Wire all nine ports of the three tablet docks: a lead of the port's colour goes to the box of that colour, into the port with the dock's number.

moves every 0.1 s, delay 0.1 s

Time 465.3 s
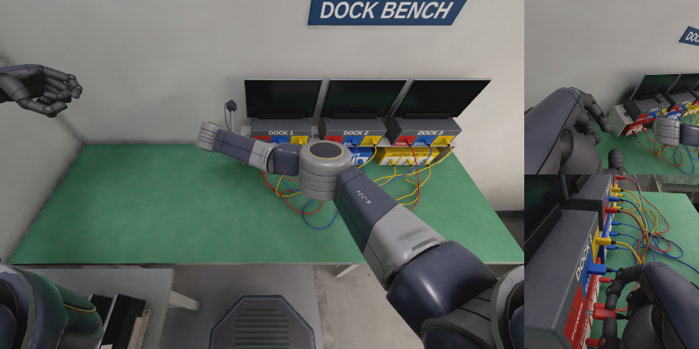C554 R501638375509583555598502481001t518535607i524556608m507545562r490543555l478542551e530580308 L405566341582556484481500402012t518472607i517434608m506457574r490460566l479461559e383584266 E500554

R502498500497499500500
R501498500497498500500
R501498501497498500500
R502498501497498500500
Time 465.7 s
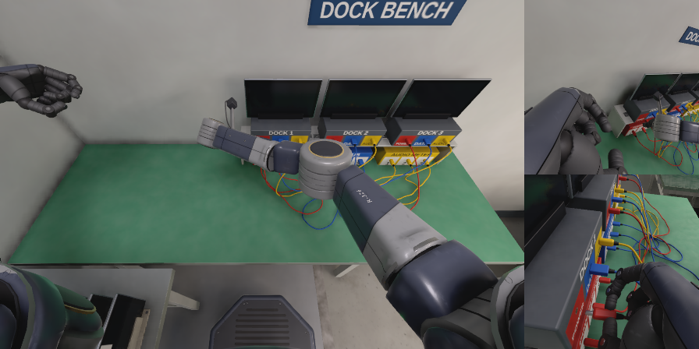C554 R501637375508585552599501483001t518535607i524556609m507545562r490543555l478542551e530579309 L405566341582556484481500402012t518472607i517434608m506457574r490460566l479461559e383584266 E500554

R502498500497498500500
R502498500498498500500
R502498500498498500500
R502498501497499500500
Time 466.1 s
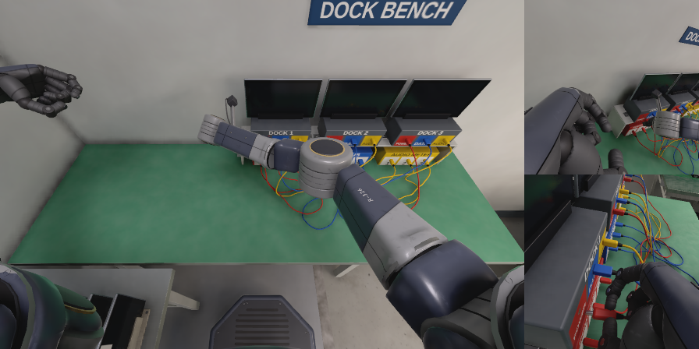C554 R501637376506587548599500486001t518535607i524556609m507545562r490543555l478542551e530578309 L405566341582556484481500402012t518472607i517434608m506457574r490460566l479461559e383584266 E500554

R501498502497499500500
R501498502
R502499502499499500500
R502499503
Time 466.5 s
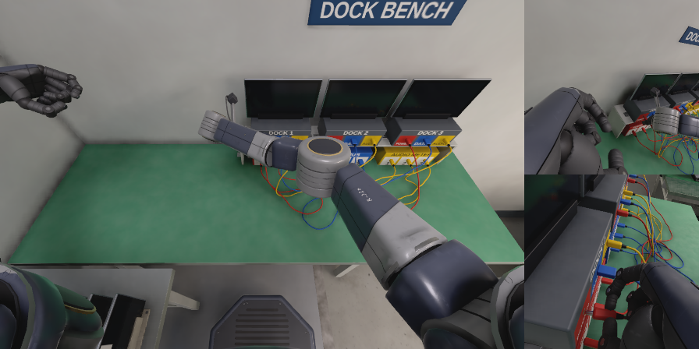C554 R501637377506589545599500488001t518535607i524556609m507545562r490543555l478542551e529577309 L405566341582556484481500402012t518472607i517434608m506457574r490460566l479461559e383584266 E500554

R501499502
hold
R500499500
R499499500
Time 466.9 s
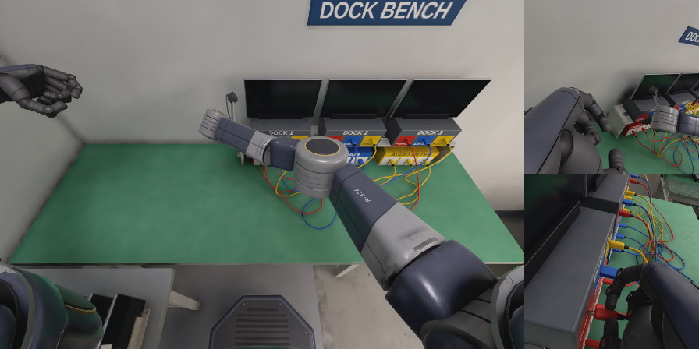C554 R501637379506589545599499488000t516535606i524556608m507545562r490543555l478542551e528577309 L405566341582556484481500402012t518472607i517434608m506457574r490460566l479461559e383584266 E500554

R498499500
hold
hold
Rt504515492i497486491
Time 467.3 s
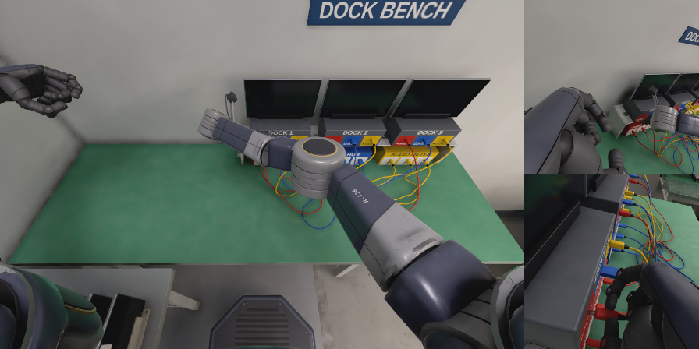C554 R501637379506589545599499488000t516536606i524557608m507545562r490543555l478542551e526577308 L405566341581556484481500402012t518472607i517434608m506457574r490460566l479461559e383584267 E500554

R499499500t505520487i499481486
R499499500t505521487
R501499501i503479485
Rt505522486
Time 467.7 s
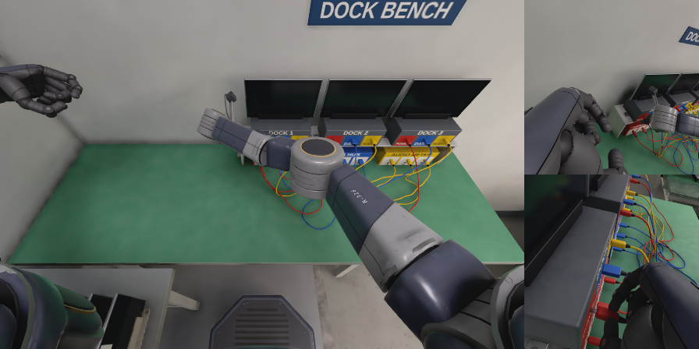C554 R500637379506589545599499488001t516535607i519558609m507545562r490543555l478542551e526577308 L405566341582556484481500402012t518472607i517434608m506457574r490460566l479461559e383584266 E500554

hold
hold
R502500495t505521487i505480485
R502500490500498500500t504519489i504481487
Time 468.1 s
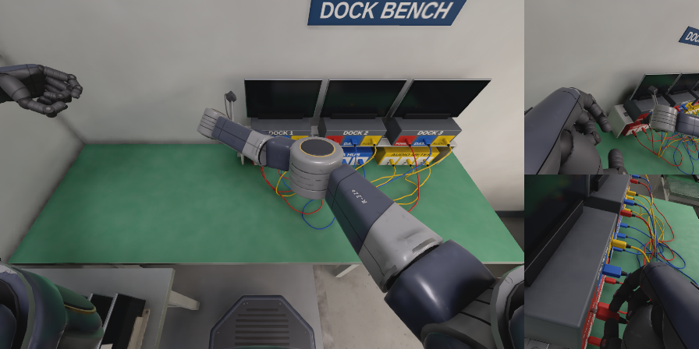C554 R500636379506589545599499489001t516535607i518557609m507545562r490543555l478542551e525577308 L405566341581556484481500402012t518472607i517434608m506457574r490460566l479461559e383584267 E500554

R503500490500495500500t504517490i504483488e520500507
R504499494500493500500
R503498496500494500500t503515491i503484489
R502499497500496500500t503515492
